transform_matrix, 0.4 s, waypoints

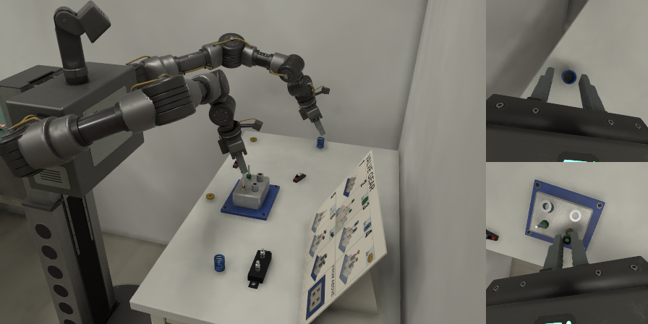R 498 126 139, 24 14 -96, 50 -86 0, 14. L 671 601 77, 41 19 -89, 42 -91 0, 43. Base. Camera 848 -981 830, -26 83 -50, 95 30 0
right matrix: 0.829 0.504 0.243 0.498 0.483 -0.864 0.143 0.126 0.282 -0.001 -0.959 0.139; gripper: 0.014
left matrix: 0.810 0.416 0.412 0.671 0.370 -0.909 0.191 0.601 0.454 -0.002 -0.891 0.077; gripper: 0.043
base: 0.000 0.000 0.000

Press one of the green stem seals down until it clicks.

right matrix: 0.829 0.504 0.244 0.499 0.483 -0.864 0.143 0.125 0.283 -0.001 -0.959 0.133; gripper: 0.000
